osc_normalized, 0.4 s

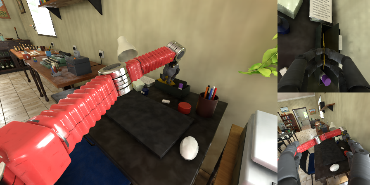R 446 -47 1184, 16 97 -17, 97 -19 -15, 126, tips 18 -74 147, 18 74 147, -18 74 147, -18 -74 147. L 843 404 866, 46 31 -83, 88 -11 46, 0, tips 18 6 146, 18 -7 145, -18 -7 145, -18 7 145. Camera 174 61 1157, 66 59 -47, 67 -75 0

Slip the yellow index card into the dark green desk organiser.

[0.000, 0.000, 0.000, 0.000, 0.000, 0.000, -1.00, 0.000, 0.000, 0.000, 0.000, 0.000, 0.000, 0.000, 0.000, 0.000, 0.000, 0.000, 0.000, 0.002, -0.002, -0.020, 0.000, 0.000, 0.000, 1.00, 0.000, 0.052, 0.024, 0.000, -0.042, 0.016, 0.000, -0.041, 0.016, 0.000, 0.070, 0.036]
